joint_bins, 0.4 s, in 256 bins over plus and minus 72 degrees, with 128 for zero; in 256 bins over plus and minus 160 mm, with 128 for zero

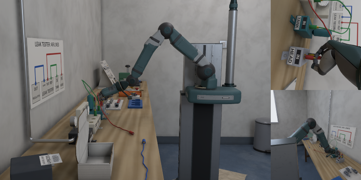R joints 83 39 113 -37 -57, 113 -640 85, -43 -64 -63, 75 -65 15, 0, tips 16 37 106, 19 53 108, 6 45 63. Torso joints 586. Base. Camera 1791 -276 414, -98 -8 -15, -9 100 0

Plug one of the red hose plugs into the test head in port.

128 132 127 126 128 0 128 128 127 128 127 127 128 128 128 128 128 128 128
